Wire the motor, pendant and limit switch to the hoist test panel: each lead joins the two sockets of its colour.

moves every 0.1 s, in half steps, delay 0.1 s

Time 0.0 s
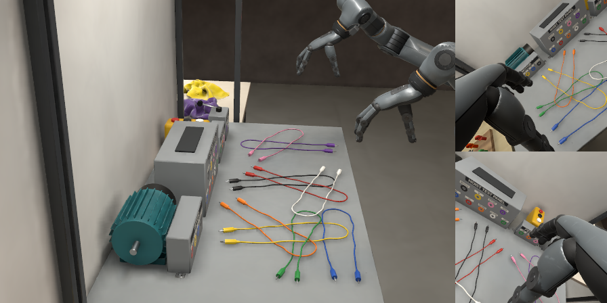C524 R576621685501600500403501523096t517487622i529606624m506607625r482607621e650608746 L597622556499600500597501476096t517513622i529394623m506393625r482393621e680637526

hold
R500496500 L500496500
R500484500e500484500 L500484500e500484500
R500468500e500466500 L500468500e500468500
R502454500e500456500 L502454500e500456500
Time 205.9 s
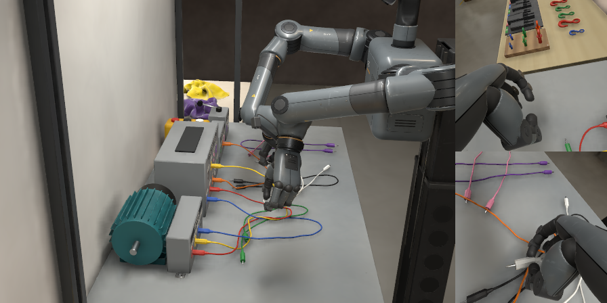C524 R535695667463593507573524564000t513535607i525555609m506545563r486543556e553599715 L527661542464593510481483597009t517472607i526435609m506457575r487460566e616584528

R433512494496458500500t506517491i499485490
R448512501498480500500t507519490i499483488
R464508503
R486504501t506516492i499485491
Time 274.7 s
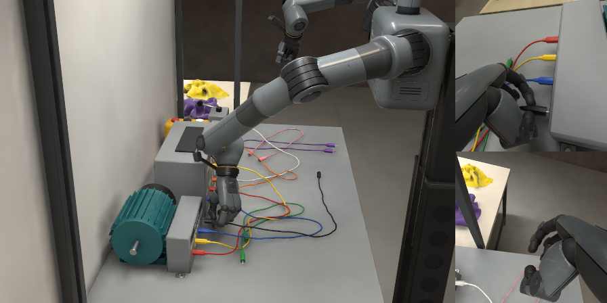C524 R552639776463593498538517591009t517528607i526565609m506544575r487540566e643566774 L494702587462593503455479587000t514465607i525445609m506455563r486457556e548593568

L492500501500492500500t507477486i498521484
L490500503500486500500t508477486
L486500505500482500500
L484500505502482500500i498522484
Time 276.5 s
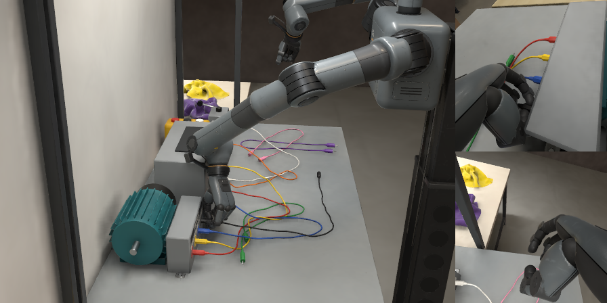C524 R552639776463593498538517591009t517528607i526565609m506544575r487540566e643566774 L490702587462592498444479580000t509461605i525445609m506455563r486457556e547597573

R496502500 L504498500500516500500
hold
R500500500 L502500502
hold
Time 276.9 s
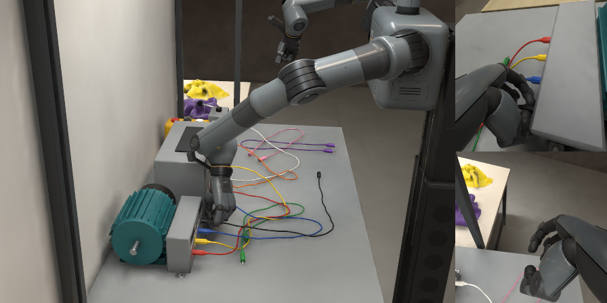C524 R552639776463593498539517591009t517528607i526565609m506544575r487540566e643566774 L490702587462592501451479585000t510462605i525445609m506455563r486457556e547595571

R500500500 L502500502t510480488
Lt508485491i499517488
Lt503495498i500506497
Lt500501500i500500501
L502500502500502500500t500501500i500499500
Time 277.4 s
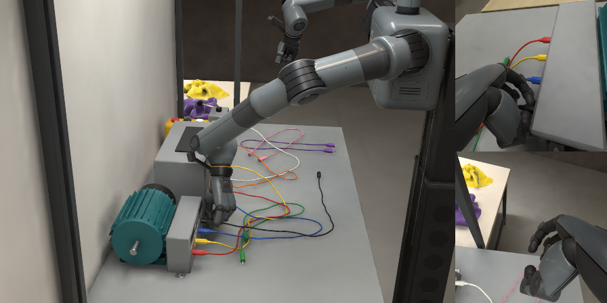C524 R552639776463593498539517591009t517528607i526565609m506544575r487540566e643566774 L490702587462592501451479585000t510463606i525445609m506455563r486457556e547595570

Lt500501500i500498500
Lt500502500i500498499
L500500500t502505500i501494499m500500502r500501502
Lt505509501i501491499m500501506r500502505
Lt506507501i501493499m500502507r500503506
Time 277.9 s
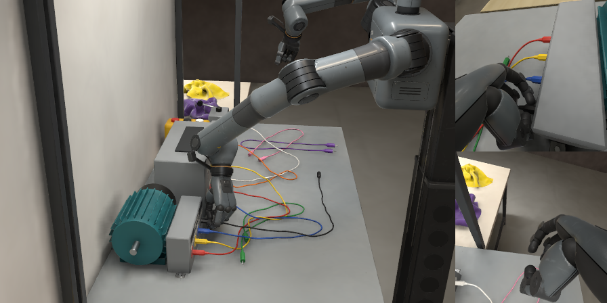C524 R552639776463593498538517591009t517528607i526565609m506544575r487540566e642566774 L491702587462592501452479585003t510467606i525440609m506455564r486457557e547595570

Lt505503501i500497500m500501507r500502507
Lt503500501m500500506r500501505
L502498500t503500501r500500504
L508496497t503500501i500501500
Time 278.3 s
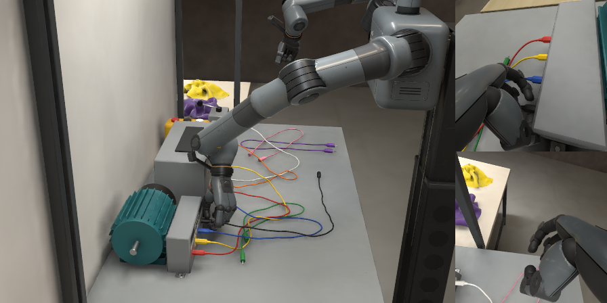C524 R552639776463593498538517591009t517528607i526565609m506544575r487540566e642566774 L491702587462592501452479585010t515472607i526435609m506457573r487460565e547595570

L528484495
L552470495e509458467
Re500496500 L580456496500508500500m500500501e514440454
Re500494500 L603452502500516498500t499500500e522436452
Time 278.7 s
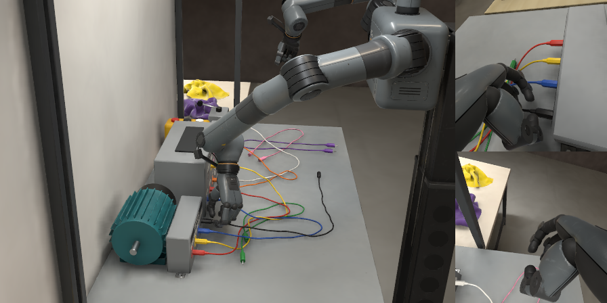C524 R551639776463593498539517591009t517528607i526565609m506544575r487540566e643566774 L499698587462592502453479585010t518472608i526435609m506456574r487460566e549586563

L605462530498528498500
R502500500 L596480559496540500500
L584492578496548500500
L575500587494550499500
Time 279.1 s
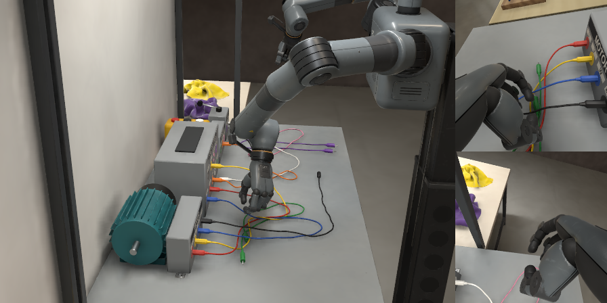C524 R552639776463593498538517591009t517528607i526565609m506544575r487540566e642566774 L518691593462592508471479593010t517472608i526435609m506457575r487460566e551579561

L569504590494552501500
L567506588496554502500
L564506586496556502500
L566504586496558502500
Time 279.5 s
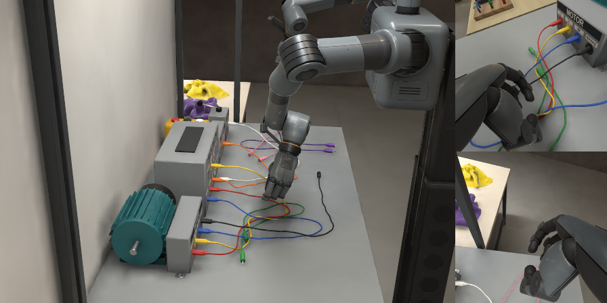C524 R552639776463593498539517591009t517528607i526565609m506544575r487540566e642566774 L534692613467592519509483598010t517472608i526436609m506457575r487460566e546581572

L564504586496558502500
L562506586498558502500
L562506586498556502500e492518587
L567506588498556504500e497518595
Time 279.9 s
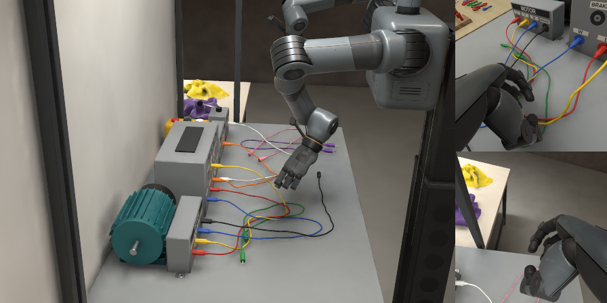C524 R552639776463593498539517591009t517528607i526565609m506544575r487540566e642566774 L548693632476593529551487585010t517472608i526436609m506457575r487460566e542585589

L567506588498554504500
L567508590500554504500
L567512592500550504500
L567516592500546504500
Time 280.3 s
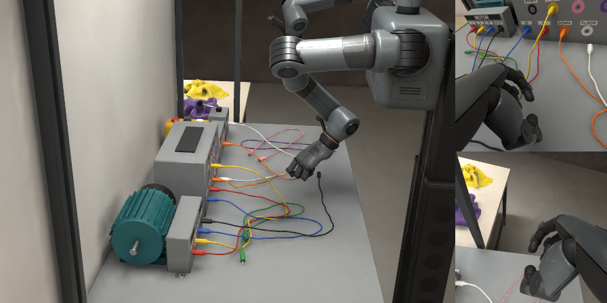C524 R552639776463593498539517591009t517528607i526565609m506544575r487540566e642566774 L563694652487592536581490557010t517472608i526436609m506457575r487460566e542590609

L560518585500538502500
L553520573500530502500
L539518553502518502500
L527512534
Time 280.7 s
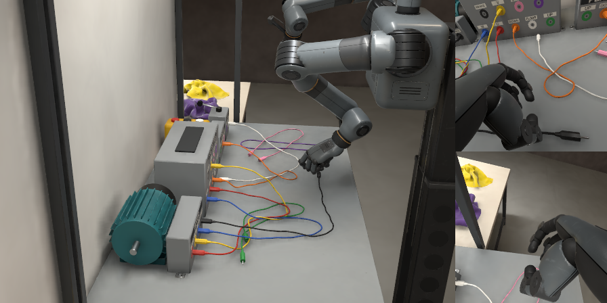C524 R552639776463593498539517591009t517528607i526565609m506544575r487540566e642566774 L577698670495593538595492531010t517472608i526436609m506457575r487460566e548596625

L514506517
L502502504500500498500
hold
hold
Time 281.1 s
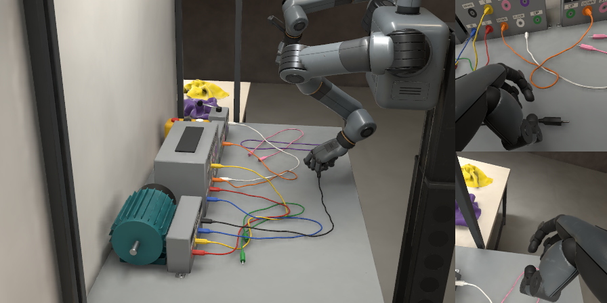C524 R552639776463593498538517591009t517528607i526565609m506544575r487540566e642566774 L580700675497592538596492528010t517472608i526436609m506457575r487460566e551599629

L503516512506500499500e501526488
L506534524510502499500e506552479
L504542522512502499500e508548483
L501540514510502499500e508542483
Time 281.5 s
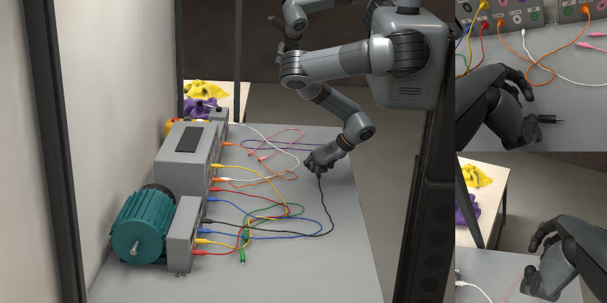C524 R552639776463593498538517591009t517528607i526565609m506544575r487540566e643566774 L581705678498590543596490527010t517472608i526436609m506457575r487460566e552607626

L501532506506502499500e506536481
L502524502e504528484
L500518500
L500512500
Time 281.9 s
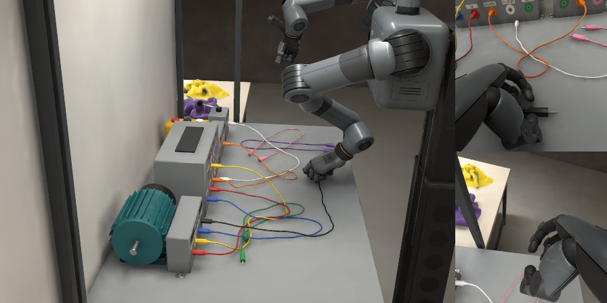C524 R552639776463593498538517591009t517528607i526565609m506544575r487540566e643566774 L581711680498589546596488526010t517472608i526436609m506457575r487460566e553613623

L500506500
hold
Lr500500501
hold
Lt500498500i500502500
Lt500496500i500504500
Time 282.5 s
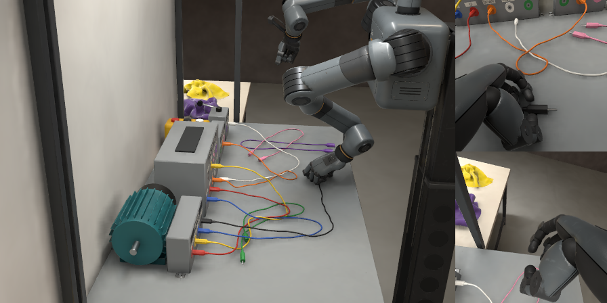C524 R552639776463593498538517591009t517528607i526565609m506544575r487540566e643566774 L581712680498589546596489526010t517472607i526436608m506457575r487460567e553614623

hold
Li500504500
Li500504500
Lt500498500i500504500
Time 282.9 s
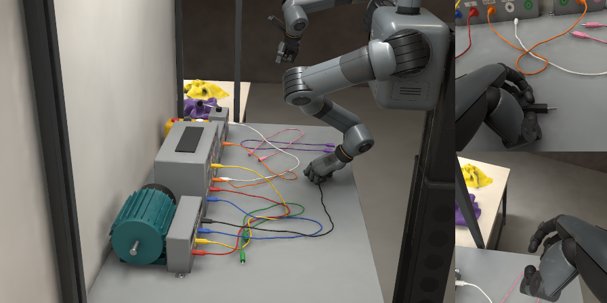C524 R552639776463593498538517591009t517528607i526565609m506544575r487540566e643566774 L582712680498589546596489526004t518469607i525440608m506457575r487460567e553614623

Lt499503500i499504500
Lt500497499i500504498m500500499r500500499
Lt501487494i499512493m500500497r500500497
Lt503477489i499518487
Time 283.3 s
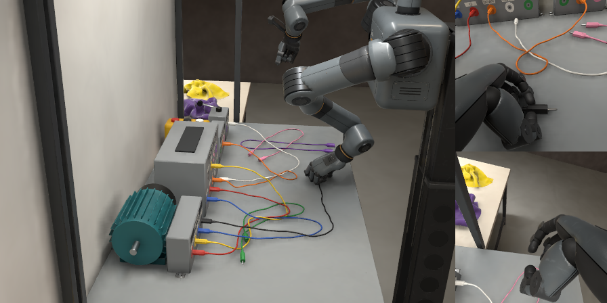C524 R552639776463593498538517591009t517528607i526565609m506544575r487540566e643566774 L581712680498589546596489526003t518469607i525443608m506456575r487460566e553614623

Lt504476487i499520485m500500497r500500497
Li498520486m500500497r500500497
Lt505477488m500500497r500500497
Lm500500497r500500497
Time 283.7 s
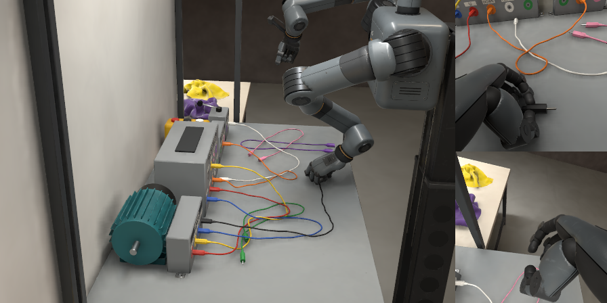C524 R552639776463593498538517591009t517528607i526565609m506544575r487540566e643566774 L581712680498589546596489526000t516466606i525445607m506456571r487459563e553614623

Lm500500497r500500497
L500500498
L500482498i498521485m500500497r500499497
L498460496500496500500
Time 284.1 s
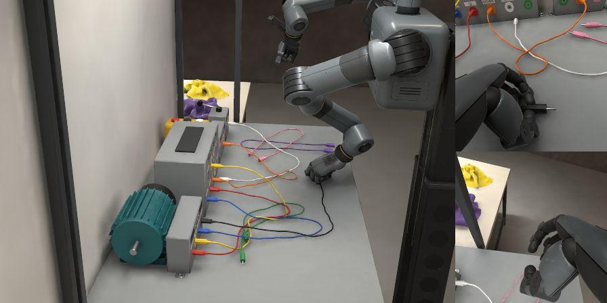C524 R552639776463593498538517591009t517528607i526565609m506544575r487540566e643566774 L582712680498589546596488526000t515465606i525445608m506456567r487459560e553613623

L487436487500486498500t506480490i499519488m500500497r500499498
L478420476500476498500t506484493i499515491m500500497r500499498
L468412463498464498500t505488495i499512493
L459414454498454496500t506485493i499514491m500499498r500499499
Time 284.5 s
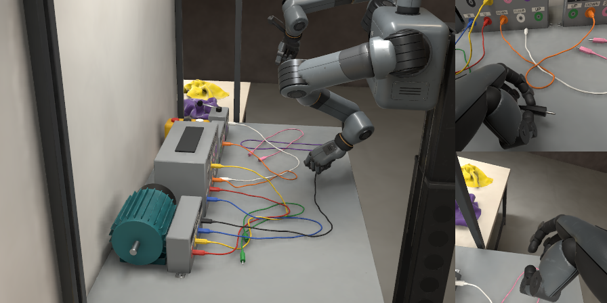C524 R552639776463593498538517591009t517528607i526565609m506544575r487540566e643566774 L578697676493589545592488538000t514465607i525445608m506456564r487458557e547604618

L449428445497450494500t506483491i499516489
L442446439497448494500t506480489i498518487m500499500e481480427
L435464434500446496500t507478488i499520486
L435478432500444496500t507476486i498521484
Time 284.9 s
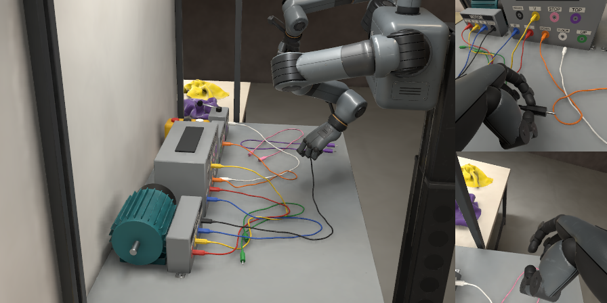C524 R552639776463593498538517591009t517528607i526565609m506544575r487540566e643566774 L566682664481590539570485569000t513465606i525445608m506455563r486457556e543599602

L433488432499444494500
L433496432499444494500t508479488i498520485
L433500432499444494500t509483492i499517489m500499499r500499499
L431502430502444496500t508488495i499513492m500499498
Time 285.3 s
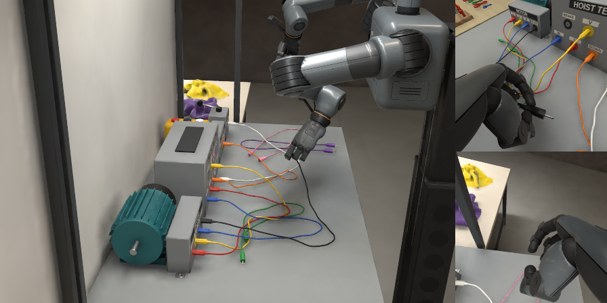C524 R552639776463593498538517591009t517528607i526565609m506544575r487540566e643566774 L551680648471591529535482592000t511464606i525445608m506455563r486457556e543597586

L429504430502446496500t508490496i499511494m500500499
L427504433502448496500t507487494i499513492
L422504435502448496500t506489495i499511493m500500501
L412504442504452496500t506486493i499513491m500500501r500501501
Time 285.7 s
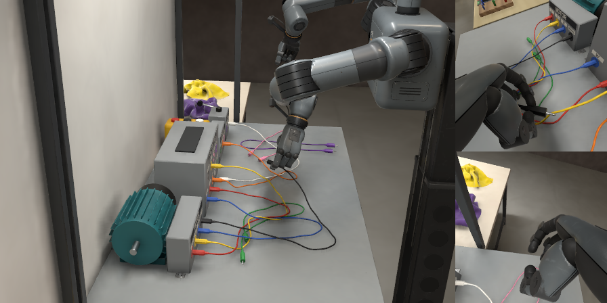C524 R552639776463593498538517591009t517528607i526565609m506544575r487540566e643566774 L537681635465592518500481598000t514465607i525445609m506455562r486456555e545596576

L402508461504460498500t507484491i499515489
L395512478502466498500t507481489i499517487
L407514497502482500500t507479488i498519486
L424514505t508477487i499521484
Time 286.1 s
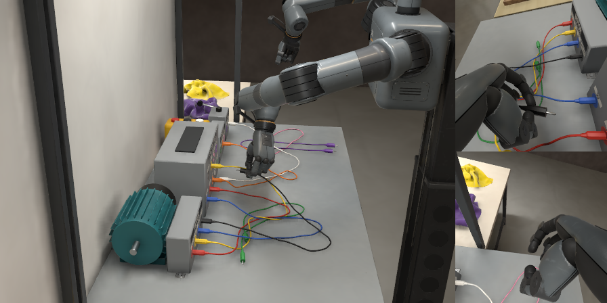C524 R552639776463593498538517591009t517528607i526565609m506544575r487540566e643566774 L516683625463593508468479592000t514465607i525445609m506455563r486457556e547597572

L446512507500500502500t508476486i498522483
L464508505
L482504502t509478488i499520485
Lt509483491i499517488r500499499
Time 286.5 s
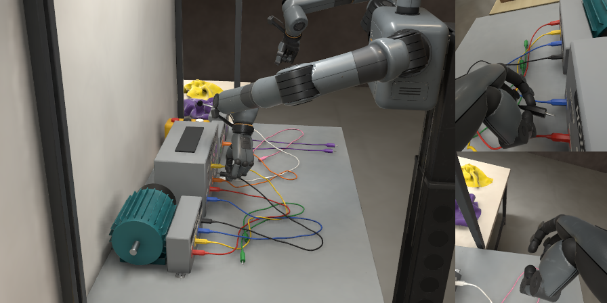C524 R552639776463593498538517591009t517528607i526565609m506544575r487540566e643566774 L503685626463593508465479591000t512464606i525445608m506455563r486457556e545599577

Lt508487494i499513491m500500499
Lt507490495i499511493
hold
Lm500500501
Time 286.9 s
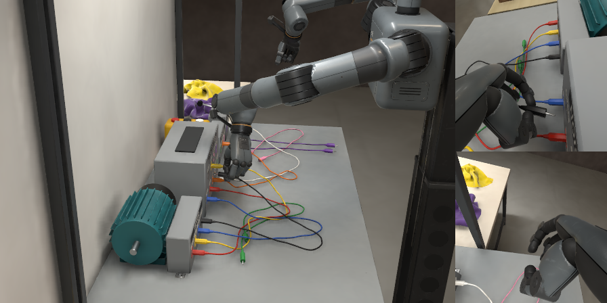C524 R552639776463593498538517591009t517528607i526565609m506544575r487540566e643566774 L503686626463592508466478591000t514466607i525445609m506455562r486456555e545599578

hold
hold
hold
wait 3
L496500498500492500500
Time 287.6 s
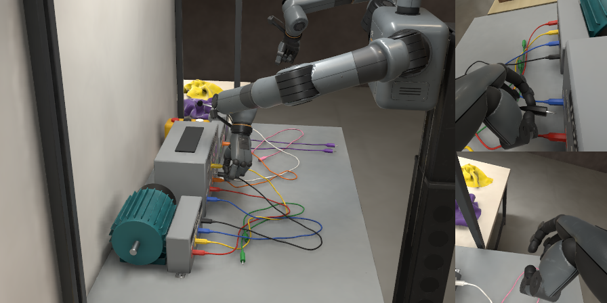C524 R552639776463593498538517591009t517528607i526565609m506544575r487540566e643566774 L503686626463592508466478591000t514466607i525445609m506455563r486456555e545599577

L492502499500484502500
L488502499500486504500
L486500499500492502500
L486500501500496500500
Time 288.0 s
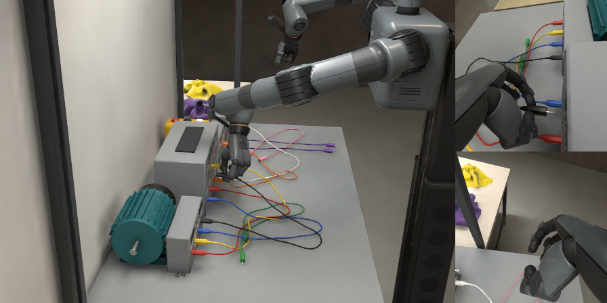C524 R552639776463593498538517591009t517528607i526565609m506544575r487540566e643566774 L500686626461592505458478588000t514466607i525445609m506455563r486456555e545600579

L490500501500498500500
L492498501
L492498501
L494500501
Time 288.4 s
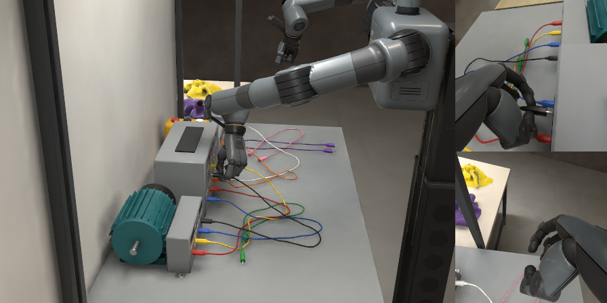C524 R552639776463593498538517591009t517528607i526565609m506544575r487540566e643566774 L498686626461592504457478588000t514466607i525445609m506455563r486456555e545600581

hold
Lt505487494r500501501
Lt506484493i499514491
L498500500t507481490i499517488
L494500501500492500500t507479488i499519486
L488500503500484500500t507477486i498521484
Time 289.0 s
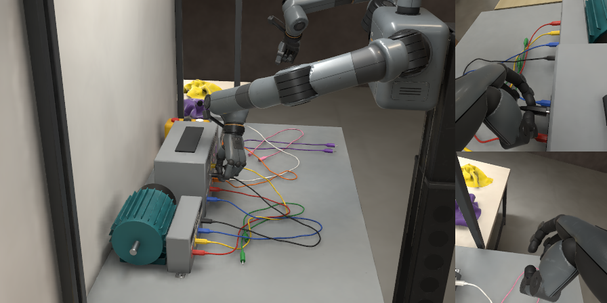C524 R552639776463593498538517591009t517528607i526565609m506544575r487540566e643566774 L498686626461592504457478588000t514466607i525445609m506455563r486457556e545600581

L486500503500482500500t508476486i498522483
L486500503500482500500
L486500503500486500500
L486500501500490500500
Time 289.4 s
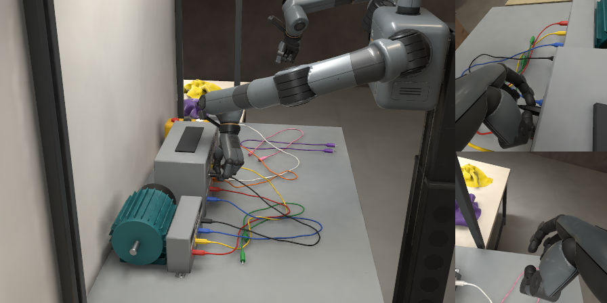C524 R552639776463593498538517591009t517528607i526565609m506544575r487540566e643566774 L496686627461592499447478581000t512463606i525445609m506455563r486457556e545602584

L482500502
L480500504
L480500504
L478500504
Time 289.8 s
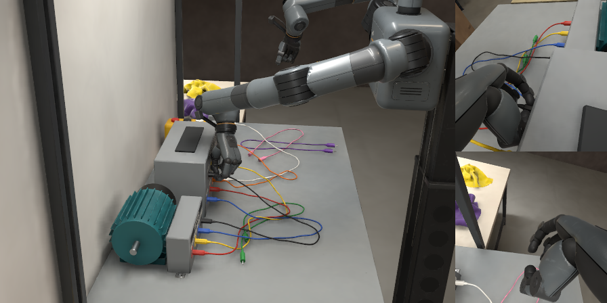C524 R552639776463593498538517591009t517528607i526565609m506544575r487540566e643566774 L494686627461592497443478579000t511462605i525445609m506455563r486457556e544602587

Lt512481489
hold
Lt511480488i498523482
R494502503 L482500504
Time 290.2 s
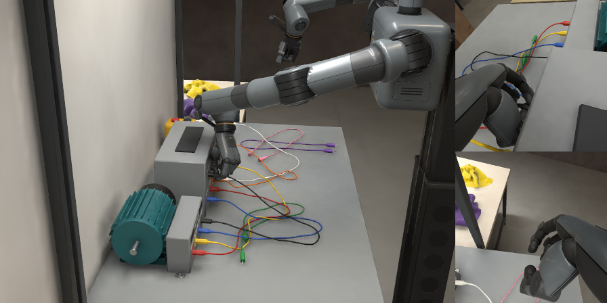C524 R552639776463593498538517591009t517528607i526565609m506544575r487540566e642566774 L494686627461592497443478579000t509461605i525445609m506455563r486457556e544602587

L484500503500502500500
L492500503500510500500
L500500500500518500500
L504500498500518500500
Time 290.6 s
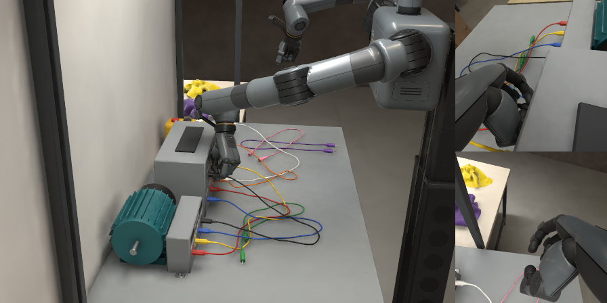C524 R552639776463593498538517591009t517528607i526565609m506544575r487540566e643566773 L494686627460592499446478581000t508460604i525445609m506455563r486457556e544602587

R498502500 L508500499500516500500
hold
L506500501500506498500
hold
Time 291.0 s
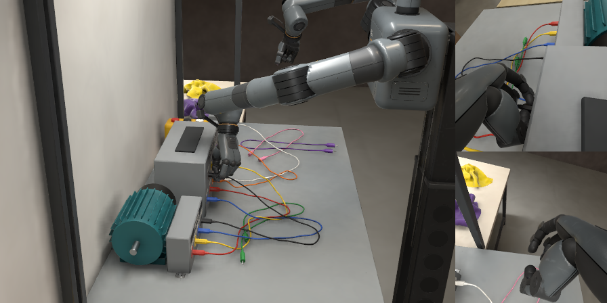C524 R552639776463593498539517591009t517528607i526565609m506544575r487540566e643566774 L494686627460592503454478586000t509461605i525445609m506455563r486457556e544601583

hold
L502498500500500500500
hold
hold
hold
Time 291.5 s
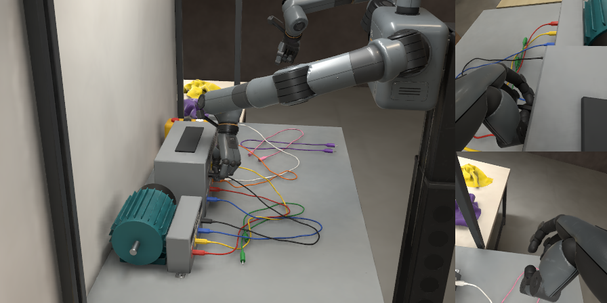C524 R552639776463593498539517591009t517528607i526565609m506544575r487540566e643566774 L494686627460592503453478586000t509461605i525445609m506455563r486457556e544601583

L502500500500500500500
hold
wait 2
R500502496 Lt511480488i498522483
R494512476 L504500500500502500500t505490495i499512493
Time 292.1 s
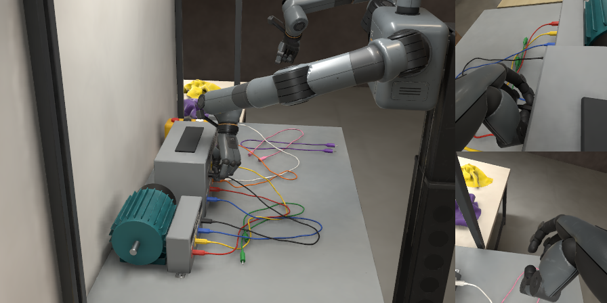C524 R552639776463593498539517591009t517528607i526565609m506544575r487540566e643566773 L494686627461592502453478585000t509461605i525445609m506455563r486457556e544601584

R485528451 L506500499t500501500i500501500
R479542426502500500500 L506500499i500499500
R473552406 L510498501500502500500t500501500i500498500
R472558398502502500500 L528486497t500501499i500498499
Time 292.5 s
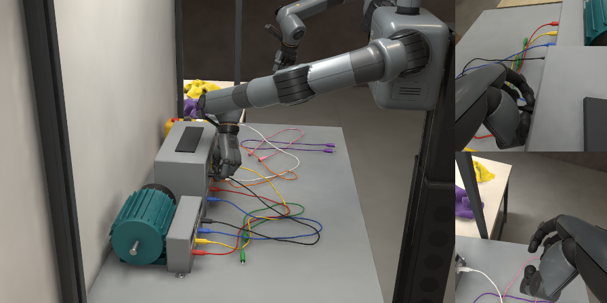C524 R548646764463593499539516591009t517528607i526565609m506544575r487540566e632563775 L495686627461592503454478586000t509464606i525444610m506455563r486457556e544601583

R472558398502502500500e353484476 L548474493t500502499i500497499
R472558398502500500500e352494460 L573462489t504508501i501492499m500501505r500501504
R472556398504500500500 L592456477500502500500t506507502i501493500m500502507r500502506
R472558396 L583458446500506498500t506505502m500501508r500502508
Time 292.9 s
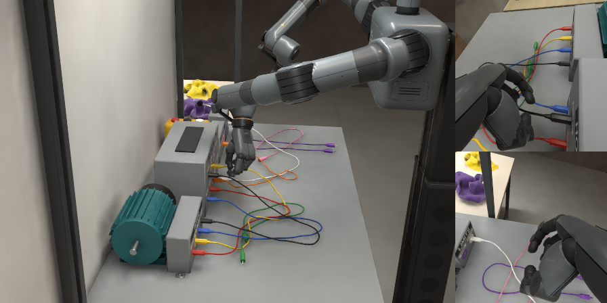C524 R541661740464593503540513591009t517528607i526565609m506544575r487540566e593561767 L510678624460592503455477586007t512470606i525437609m506456567r487459559e546595573

R470556398502500502500 L560464414498508498500t505502501m500500507r500501506
R470556398502500502500 L540472394498510498500m500500505r500500504
R472558396502500500500 L525476385498512498500r500500502
R472558398502500500500 L517478382498512498500
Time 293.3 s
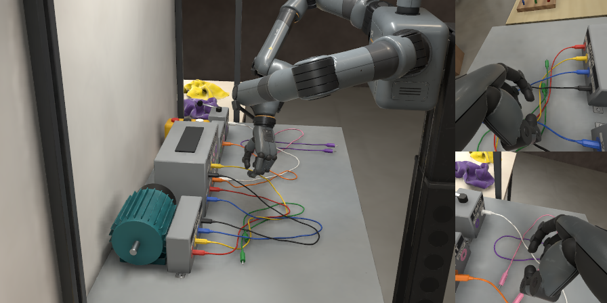C524 R535672720463593505540511591009t517528607i526565609m506544575r487540566e574568755 L519672606460592505461478590009t517472607i526435609m506456574r487460565e553588557

R472558398502500502500 L515478382498512498500m500500501r500500501
R472558398502500502500 L515478382498512498500
R472558400502500500500 L515480384496512498500
R472558400502500500500 L515480384496512498500
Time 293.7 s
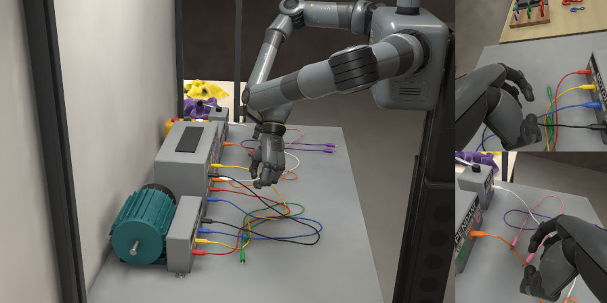C524 R529685698463593507541509591009t517528607i526565609m506544575r487540566e559583735 L522667580462592508470480593009t517472607i526435609m506456575r487460566e570578539

R473556402 L513478384498512498500
R476548414500500502500 L513478386498512498500
R479540428500500502500 L513480388498510500500
R485530449 L511482407498506500500
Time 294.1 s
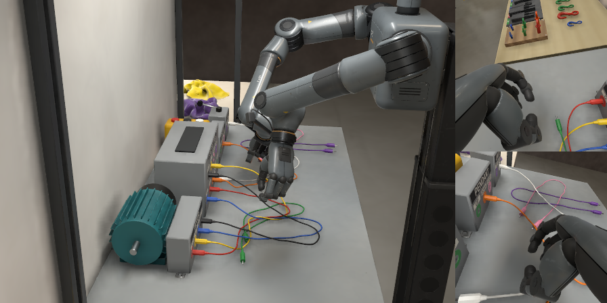C524 R523698676463592509542508590009t517528607i526565609m506544575r487540566e554599711 L526663552463593510479482596009t517472607i526435609m506456575r487460566e596567528

R489520467 L509484429498504500500
R495510486 L505492463
hold
R498500502
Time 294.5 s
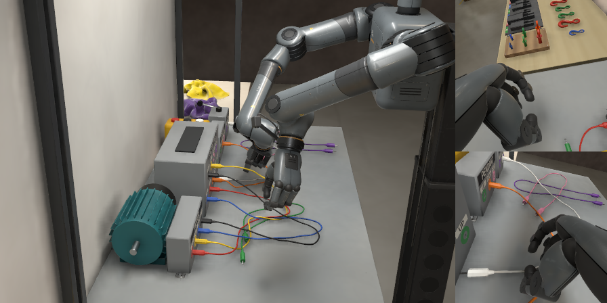C524 R522700671463592509541508591009t517528607i526565609m506544575r487540566e555603706 L527661542464593510481482597009t517472607i526435609m506456575r487460567e604564527

hold
hold
hold
R488514501500494484500
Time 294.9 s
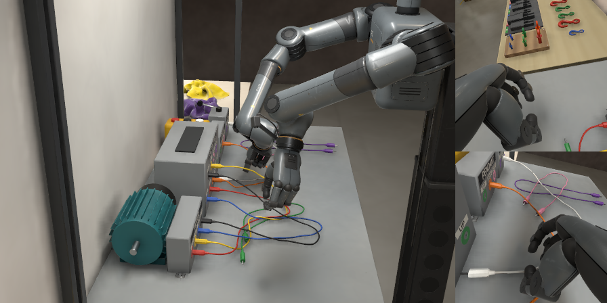C524 R522700671463592509541508591009t517528607i526565609m506544575r487540566e555602706 L527661542464593510481483597009t517472607i526435609m506456575r487460567e604564527

R476528500503488470500 L500498500
R474536500503484464500
R480538500503486466500
R490534499502492480500
